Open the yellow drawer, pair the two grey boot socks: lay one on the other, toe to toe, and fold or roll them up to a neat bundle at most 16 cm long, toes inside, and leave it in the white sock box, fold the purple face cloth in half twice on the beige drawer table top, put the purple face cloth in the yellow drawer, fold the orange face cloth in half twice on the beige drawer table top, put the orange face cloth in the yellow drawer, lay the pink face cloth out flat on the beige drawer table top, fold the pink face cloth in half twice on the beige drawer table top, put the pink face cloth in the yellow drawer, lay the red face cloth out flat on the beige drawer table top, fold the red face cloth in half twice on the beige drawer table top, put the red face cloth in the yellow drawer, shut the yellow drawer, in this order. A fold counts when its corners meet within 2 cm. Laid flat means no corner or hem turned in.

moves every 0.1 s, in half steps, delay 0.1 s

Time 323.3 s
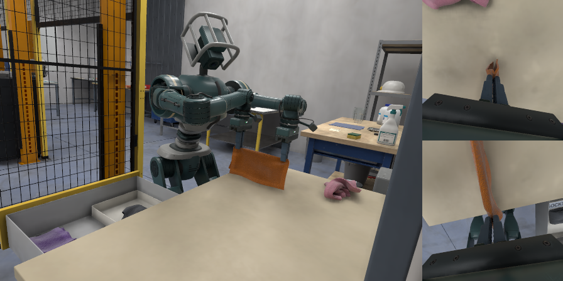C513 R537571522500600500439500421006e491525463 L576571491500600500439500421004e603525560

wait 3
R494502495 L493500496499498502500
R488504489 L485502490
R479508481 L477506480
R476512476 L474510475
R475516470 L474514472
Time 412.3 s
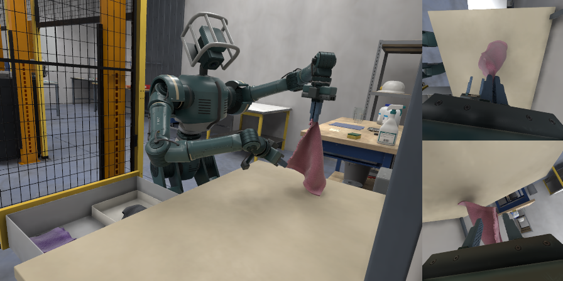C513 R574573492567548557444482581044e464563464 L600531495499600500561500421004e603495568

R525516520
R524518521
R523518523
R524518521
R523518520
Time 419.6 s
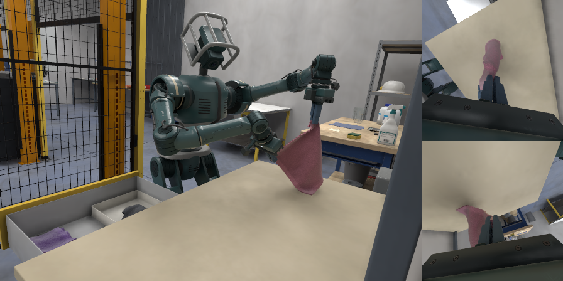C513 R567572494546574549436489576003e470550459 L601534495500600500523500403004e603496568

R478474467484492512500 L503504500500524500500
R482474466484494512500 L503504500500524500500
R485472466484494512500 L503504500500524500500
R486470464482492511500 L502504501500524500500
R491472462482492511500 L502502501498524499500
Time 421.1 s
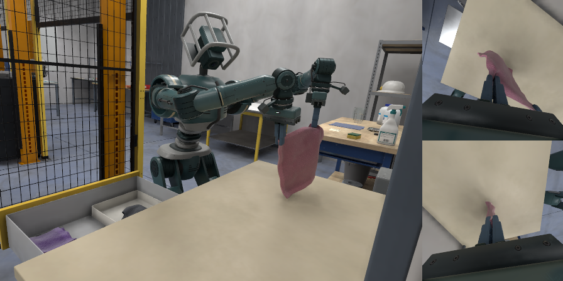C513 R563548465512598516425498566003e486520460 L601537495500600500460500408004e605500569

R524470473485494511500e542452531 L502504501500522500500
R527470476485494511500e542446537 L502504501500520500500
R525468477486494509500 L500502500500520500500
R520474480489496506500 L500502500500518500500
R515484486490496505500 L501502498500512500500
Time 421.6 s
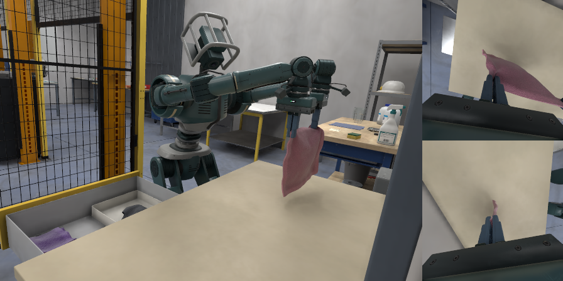C513 R570539457501600503421499562003e500506471 L602538495500600500442500418004e605501569

R508492491 L501500498500506500500
R503496497 L500500500
hold
hold
hold
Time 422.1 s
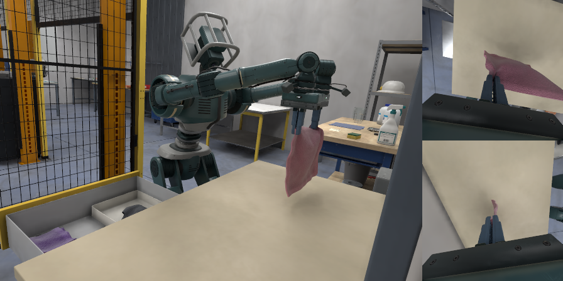C513 R571538456500600500421500561003e502505473 L602538495500600499439500421004e605501569

hold
hold
hold
hold
hold
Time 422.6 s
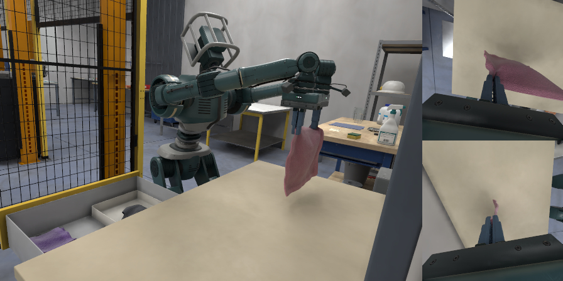C513 R572538456500600500421500561003e502505473 L602538495500600500439500421004e605501569

hold
hold
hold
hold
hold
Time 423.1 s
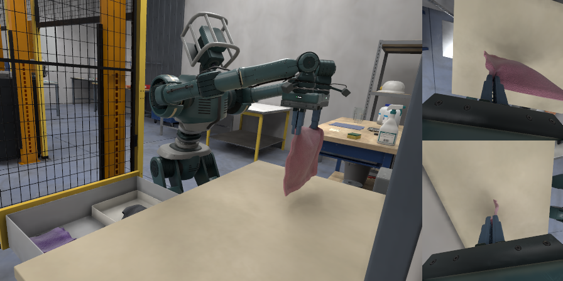C513 R572538456500600500421500561003e502505473 L602538495500600500439500421004e605501569

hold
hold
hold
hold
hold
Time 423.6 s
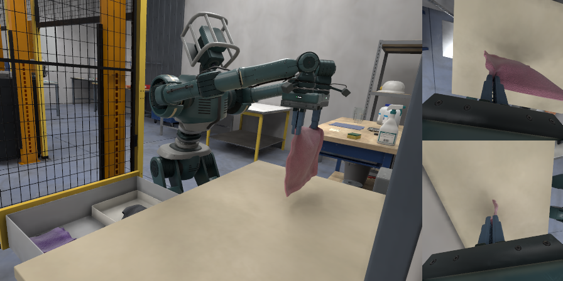C513 R572538456500600500421500561003e502505473 L602538495500600500439500421004e605501569

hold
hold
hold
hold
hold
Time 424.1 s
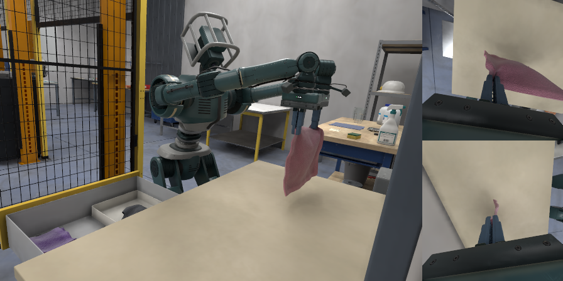C513 R572538456500600500421500561003e502505473 L602538495500600500439500421004e605501569

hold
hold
R495506503 L493506505
R488514511 L485514511
R481522515501500498500 L480522517
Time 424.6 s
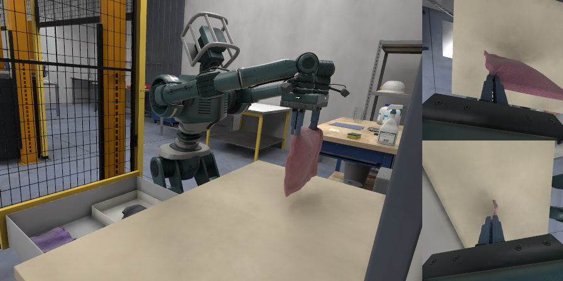C513 R571539456500600500421500561003e501505472 L601539496500600499439500421004e605501569

R476528519e461516468 L476528521
R472530523e457508470 L472530523
R469530523e464508474 L469530523
R469530523e467512477 L469530523
R469530523 L469530523
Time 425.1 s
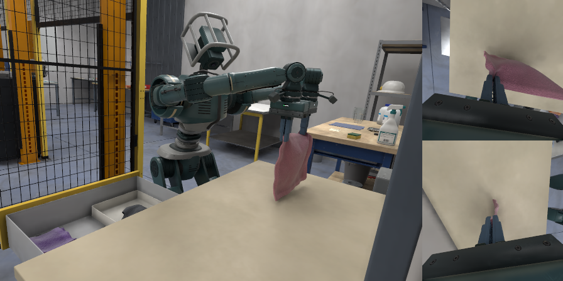C513 R564546462500600500421500561003e491508464 L593546502500600499439500421004e609504574

R469528523 L470530525
R469530523 L470530525e507504514
R472530523 L470530522
R473532522 L473530522
R472534520 L473532522
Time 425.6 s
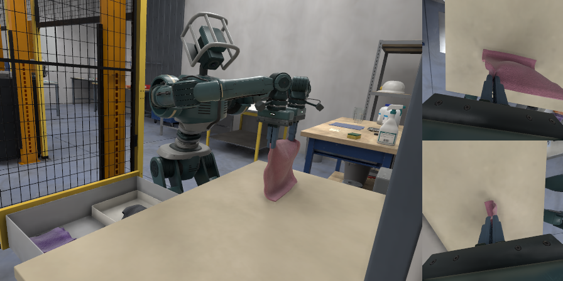C513 R556554468501600500421501561003e483513459 L585555508500600499439500421004e611507578

R474534520 L473534522
R474534520 L473536522
R473534522 L473534522
R472534520 L472534520
R472534520 L473534522
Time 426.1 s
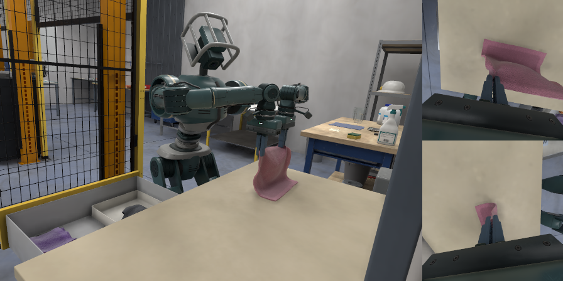C513 R548564474501600500421500561003e476518456 L578564513500600500439500421004e613511581

R474534520 L474534520
R474534520 L474534520
R474534520 L473536522
R473536519 L473534522
R474536520 L474534520
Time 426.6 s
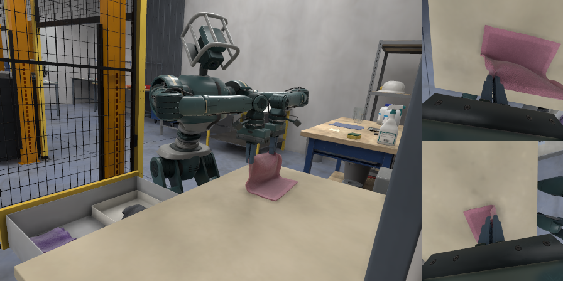C513 R541573479500600500421500561003e471523455 L571573519500600500439500421004e613515582

R474534520 L473534519
R474534520 L473536519
R472536520 L473536522
R472536520 L473534522
R473534522 L473534522e497510492
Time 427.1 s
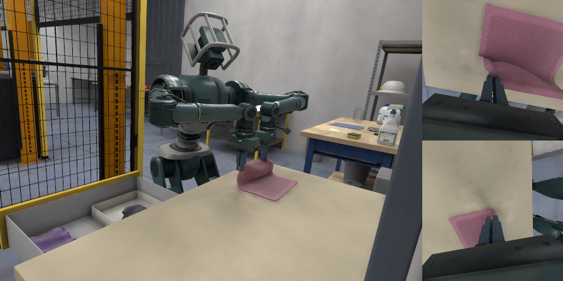C513 R533584486500600500421500561003e465529454 L563584525500600500439500421004e614520581

R474534520 L474534520
R473534519 L474534520
R474534520e483526501 L472534520
R473534522 L473534522
R470532522 L473534522
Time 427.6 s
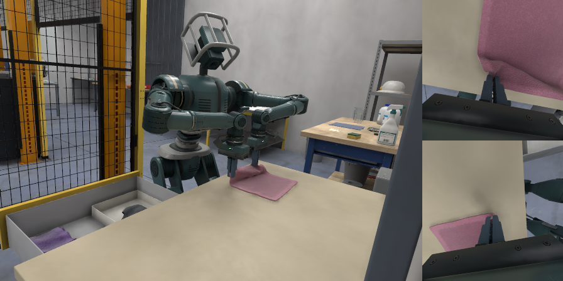C513 R527592491500600500421500561003e461533454 L556592530500600500439500421004e613523579

R473528522 L473530522
R480524517 L477524517
R484518512 L484518512
L492510506
L497504503
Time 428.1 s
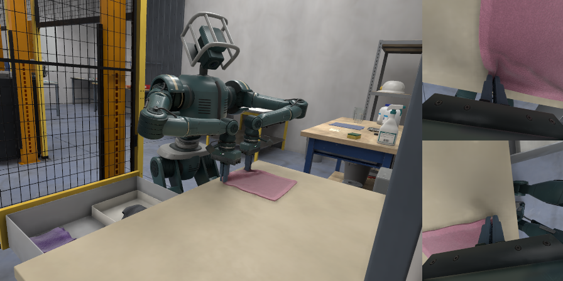C513 R521598495500600500421500561003e458537454 L551599535500600500439500421004e612528576

hold
R500500500 L500500500
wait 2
L500502500
hold
L500504500
hold
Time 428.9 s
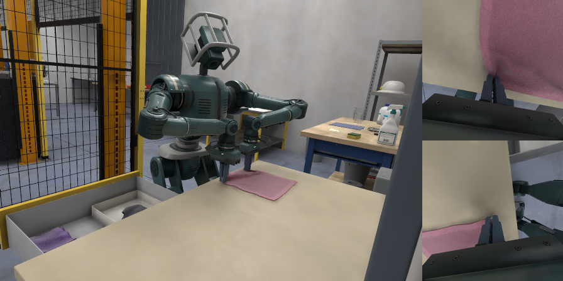C513 R521598495500600500421500561003e458537454 L550599535500600500439500421004e612529576

L500504500
hold
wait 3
L503502503501500498536
L505502507
L506502511
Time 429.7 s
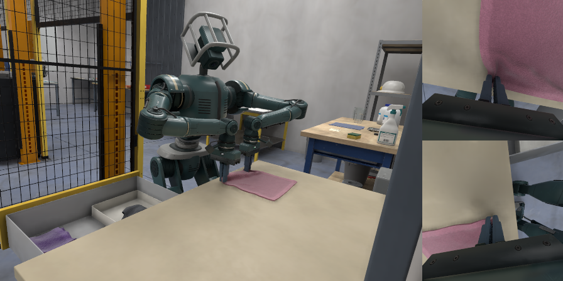C513 R521598495500600500421500561003e458537454 L551599535501600500439501421015e612529576

L507502514
L507502514
L505502512
L505502510
hold
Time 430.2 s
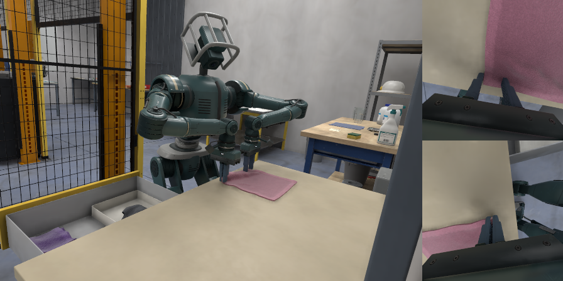C513 R521598495500600500421500561003e458537454 L552599538500600500439500421040e613529579

hold
hold
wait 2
R500500500500500500519 L500496500
L500490500
L500480500
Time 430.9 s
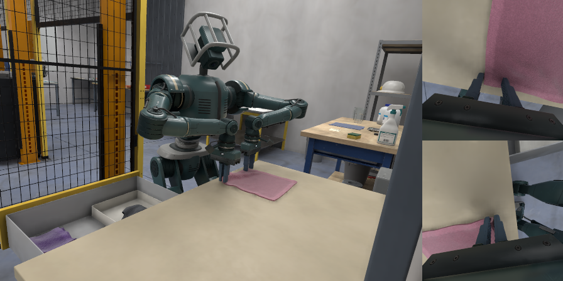C513 R521598495500600500421500561018e458537454 L552599539501600500439501421040e613528580

L501470498
R493500505 L508466494
R485500511 L515468489
R481500515 L522472484
R481500515 L526476480
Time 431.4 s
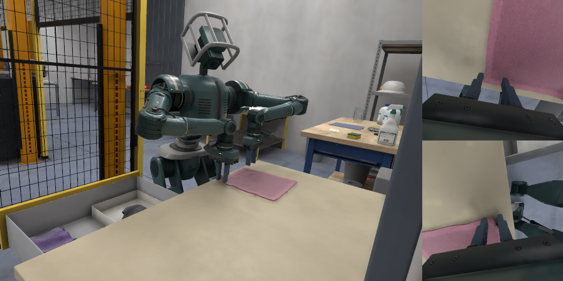C513 R519598497500600500421500561022e457538454 L555591537501600500439501421040e614524581

R482500514 L524484479
R482500514 L523488477
R485492511 L524490476
R491482508 L524490476
R496470505 L523492477
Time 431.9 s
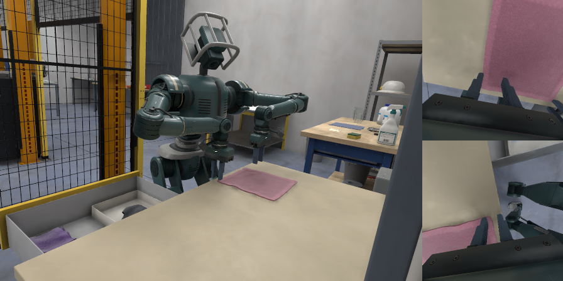C513 R514597500501600500421500561022e455538454 L561587531500600500439501421040e614521583

R502464504 L523492477
R505464504 L523492477
R509466505 L521492479
R506478502 L513494485
hold
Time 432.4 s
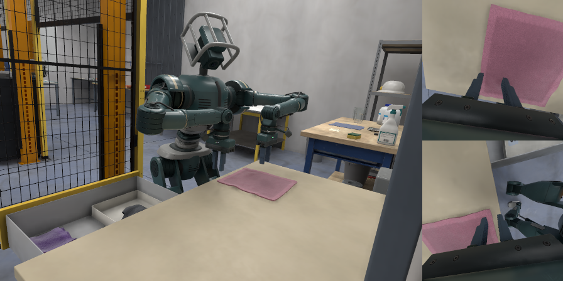C513 R515588501501600500421500561022e457534453 L567585525501600500439501421040e614520583

hold
hold
R505500504500492500513 L502500494499500502495
R509498508500484500500 L506500487
R515498510500474500500 L510500480500498500500
R518496513500466500500 L511500472
